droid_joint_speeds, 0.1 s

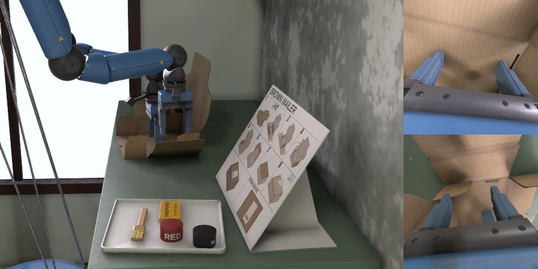R joints -16 13 82 0 -94 -76, 499 -96 85, 3 0 -100, -100 -4 -3, 69. L joints -22 12 71 0 -82 24, 465 56 15, 1 0 -100, -3 100 0, 94. Torso joints 778. Base. Camera 160 -1714 593, 24 92 -30, 97 -25 2

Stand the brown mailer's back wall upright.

[-0.02, -0.05, 0.09, -0.01, -0.03, 0.01, 0.26, -0.13, -0.67, 1.56, -0.24, -0.40, 0.08, 0.43, 0.001, 0.000, 0.000, 0.00]
